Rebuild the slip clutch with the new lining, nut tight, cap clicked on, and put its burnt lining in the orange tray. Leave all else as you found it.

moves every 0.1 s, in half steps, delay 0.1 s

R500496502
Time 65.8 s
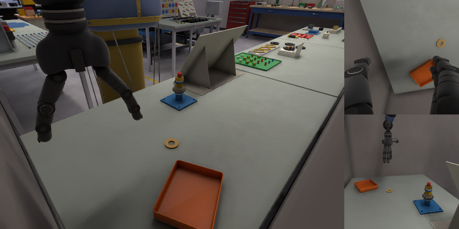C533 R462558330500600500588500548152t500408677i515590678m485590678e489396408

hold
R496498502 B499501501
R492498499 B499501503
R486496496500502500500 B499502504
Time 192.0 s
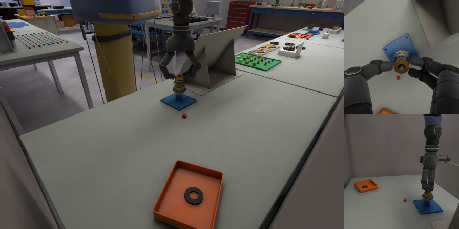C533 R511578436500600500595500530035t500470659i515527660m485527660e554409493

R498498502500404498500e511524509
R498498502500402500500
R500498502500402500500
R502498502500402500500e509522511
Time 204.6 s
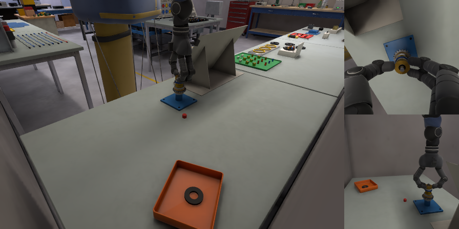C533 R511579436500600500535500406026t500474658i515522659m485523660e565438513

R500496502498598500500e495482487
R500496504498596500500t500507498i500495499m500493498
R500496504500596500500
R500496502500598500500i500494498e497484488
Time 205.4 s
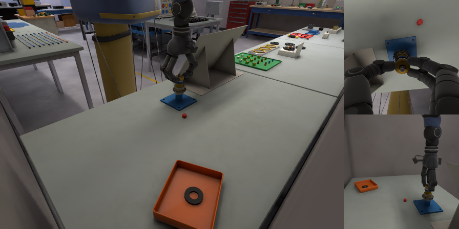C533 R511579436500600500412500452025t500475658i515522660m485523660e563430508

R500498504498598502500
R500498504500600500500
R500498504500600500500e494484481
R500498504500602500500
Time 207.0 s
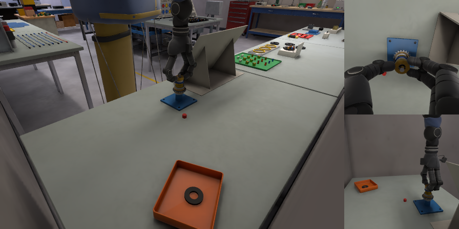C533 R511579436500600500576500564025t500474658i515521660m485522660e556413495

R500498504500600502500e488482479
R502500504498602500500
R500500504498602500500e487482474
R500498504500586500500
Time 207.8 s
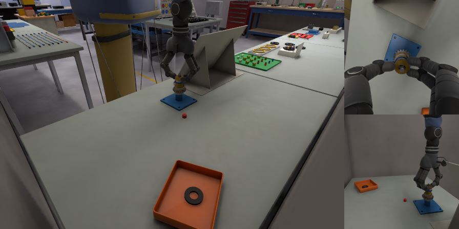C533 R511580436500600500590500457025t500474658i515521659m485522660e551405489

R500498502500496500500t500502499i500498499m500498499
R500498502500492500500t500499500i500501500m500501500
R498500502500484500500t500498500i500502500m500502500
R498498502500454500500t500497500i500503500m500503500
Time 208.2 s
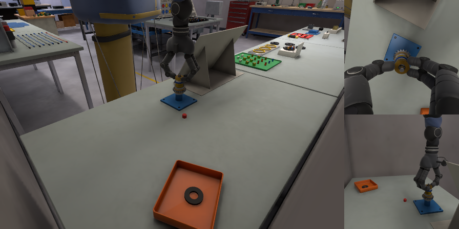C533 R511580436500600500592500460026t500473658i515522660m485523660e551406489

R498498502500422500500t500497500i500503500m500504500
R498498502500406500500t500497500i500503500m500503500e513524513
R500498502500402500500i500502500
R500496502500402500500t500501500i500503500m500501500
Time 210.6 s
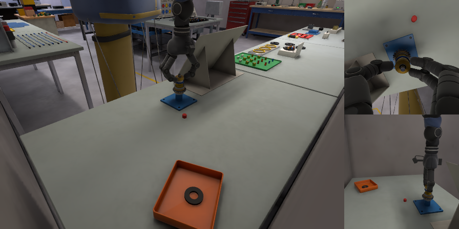C533 R511580436499600500413499451035t500470658i515528660m485528660e563431510

R498498504500402500500e503522506
R498498504500404500500
R498496504500404500500
R498496502500402500500e504520504
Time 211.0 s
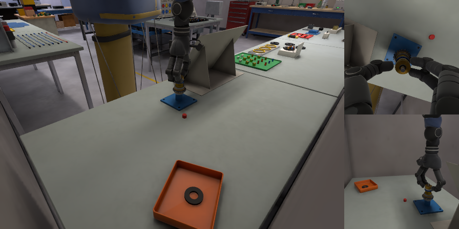C533 R511580436500600500466500406035t500470658i515528660m485528660e564435512

R498498504500402500500
R498498502500402500500
R498498502502402500500e504522504
R498496502502424500500
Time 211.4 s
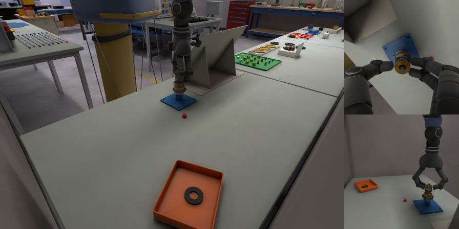C533 R511580437500600499536500407035t500470658i515528660m485528660e565439515

R498496502500462498500
hold
hold
hold
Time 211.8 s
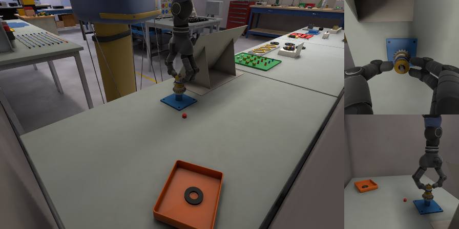C533 R511579436500600500566500425035t500470658i515528660m485528660e565440515

R498498502500504500500t500506500i500495500m500495500
hold
R498498502500504500500i500495500m500495500
R500496502500506500500t500498500i500495500m500495500
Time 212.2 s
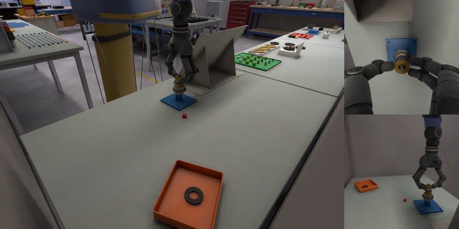C533 R511580436500600500565500424029t500473659i515525660m485525660e565441514

R500496502500510500500t500498500i500499500m500499500
R500498504500518500500t500502498i500499499m500498498
R500498504500548500500t500506497i500498498m500496497
R500498504500578500500t500508497i500496498m500494497e499488492
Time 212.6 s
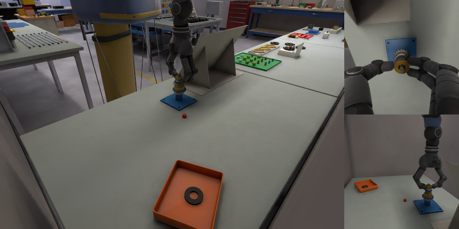C533 R511580436500600500558500419028t500472659i515522660m485523661e565440514

R500496504500594502500t500506498i500497499m500495498e497478490
R500496504500596502500i500496499m500494498
R500496502498598500500
R500496502498598500500t500506497i500494498m500492497e497484490
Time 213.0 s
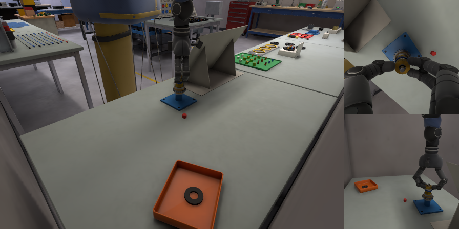C533 R511580436500600501500501400026t500475658i515522659m485524660e564437512

R500496504500596500500t500507497
R500498504500596500500e494480481
R500496502498598500500
R500496504498598500500
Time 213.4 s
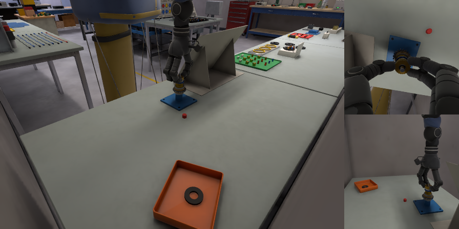C533 R511580436500600500435500424025t500475658i515522659m485523660e563433510

R500498504500598500500e496484483
R500498504500596500500
R500498504500598502500e494480483
R500496504500600502500
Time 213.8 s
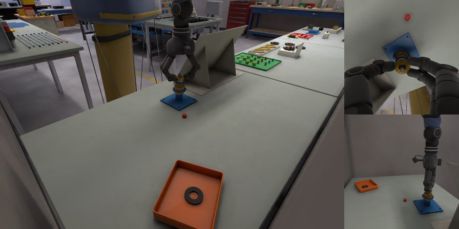C533 R511580436500600500401500486025t500475658i515522660m485523660e562429507

R500498504498600500500
R500498504498600500500e494484483
R500496504500602500500
R500498504500602500500
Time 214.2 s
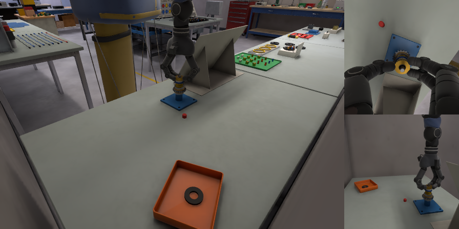C533 R511580436500600500417500555025t500475658i515522659m485523660e561424504

R500498504500602502500e492482483
R500498504500600502500
R502498504498600500500e489480477
R500498504498602500500
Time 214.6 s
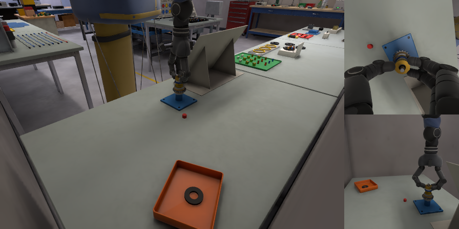C533 R511580436500600500476500597025t500475658i515522659m485523660e559420500

R500498504500602500500
R502498504500600502500
R502498504500600502500e490482481
R500498504500602500500
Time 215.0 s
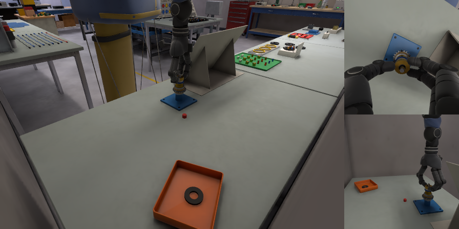C533 R511580436500600500548500588025t500474658i515521659m485522660e557415497

R500498504500602500500
R500498502500602502500e488482479
R500498504498602502500
R500498504498600500500
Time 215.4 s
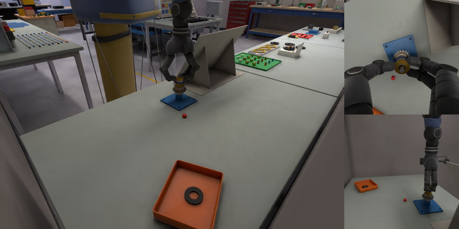C533 R511580436500600500595500532025t500474658i515521659m485522660e555411493

R500498504500600500500e487482474
R500498504500586500500
R500498504500548500500
R500498504500516500500
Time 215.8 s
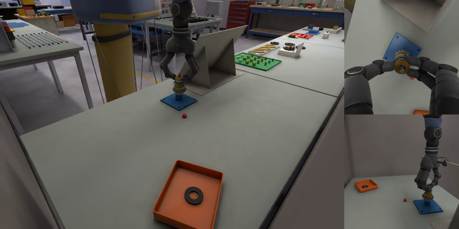C533 R511580436500600500593500464025t500474658i515521659m485522660e552406489

hold
hold
R498498502500496500500t500504499i500497499m500496499
Rt500501500i500499500m500499500
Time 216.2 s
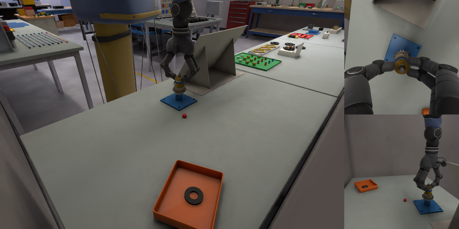C533 R511580436500600500590500457025t500474658i515521659m485522660e552406488

R498498502500494500500t500499500i500501500m500501500
R498498502500484500500t500497500i500502500m500503500
R498498502500454500500t500496500i500504500m500504500
R498498502500422500500e513520513
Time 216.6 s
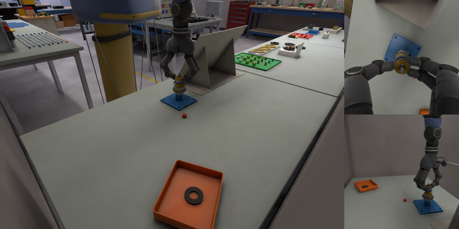C533 R511580436500600501593500463028t500472658i515523660m485524660e552406489

R500498502500406500500t500499500
R500496502500402500500i500502500m500502500e512522515
R500496502500402498500i500502500
R498496500500402498500i500502500
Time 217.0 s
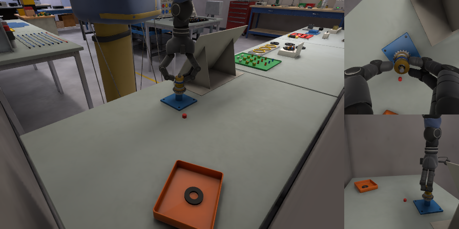C533 R511580436499600500597500525034t500470658i515526660m485527660e554410493

R498498502500402500500e512526515
R500498502500402500500
R502498502500400498500
R500498502500400498500e511524511
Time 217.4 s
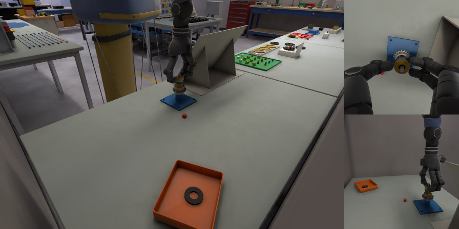C533 R511580436499600500557500582035t500470658i515528660m485528660e557415497

R500496502500400500500
R502496502500402500500
R502498502500402498500e509524511
R500498502500404498500
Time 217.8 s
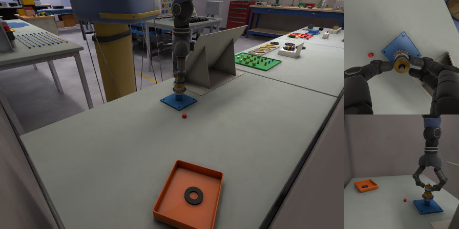C533 R511580436499600500487500599035t500470658i515528660m485528660e559419501

R500498502500404498500e509522511
R500496504500402500500
R500496504500402500500e507522511
R500498504500402498500
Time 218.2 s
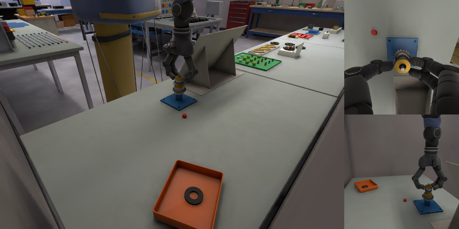C533 R511580436500600500425500567035t500470658i515528660m485528660e561424504

R500498502500402498500
R498498504500402500500e507522513
R499498506500404500500
R498496504500404498500
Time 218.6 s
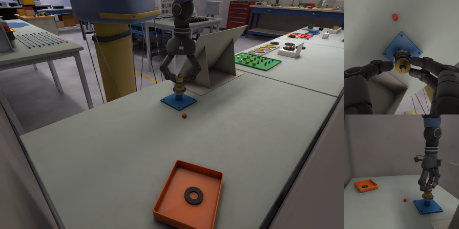C533 R512580436500600500400500501035t500470658i515528660m485528660e562428507

R498496502500402498500e507522509
R498496504500402500500
R498498504500402500500e505520509
R498498504500402500500
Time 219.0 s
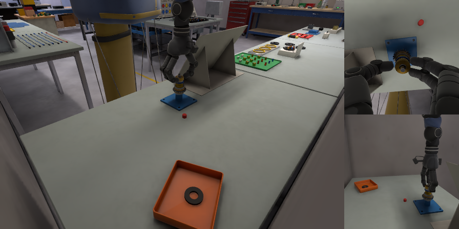C533 R511580436500600500424500435035t500470658i515528660m485528660e563432510

R498496502500404498500
R498498502500404500500e502520502
R498498504500402500500
R498498504502402500500
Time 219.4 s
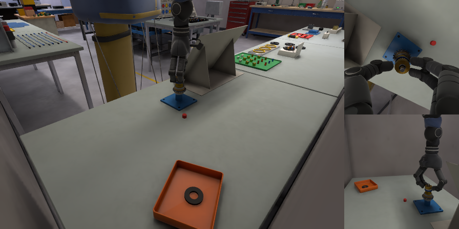C533 R511580436500600500484500401035t500470658i515528660m485528660e564436513

R498496502502402500500e502522500
R498496502500404498500
R498498502500428498500
R498498502500466500500
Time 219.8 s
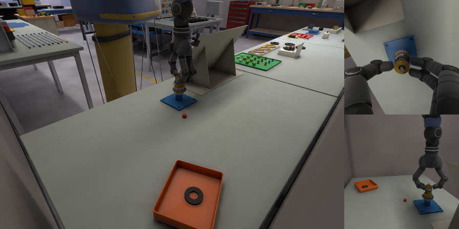C533 R511580436500600500553500415035t500470658i515528660m485528660e565440514

hold
hold
Rt500502500i500499500m500499500
R500496504500502500500t500506500i500495500m500495500
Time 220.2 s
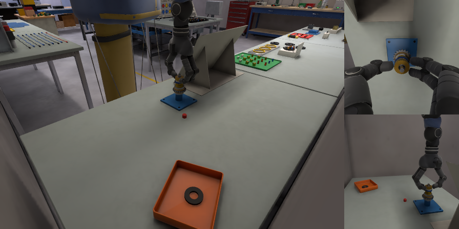C533 R511580436500600500565500424035t500470658i515528660m485528660e565442515

R500496504500504500500
R498496502500504500500t500501500i500495500m500495500
R498498502500506500500t500498500i500495500m500499500
R500498502500510500500t500499500i500499500
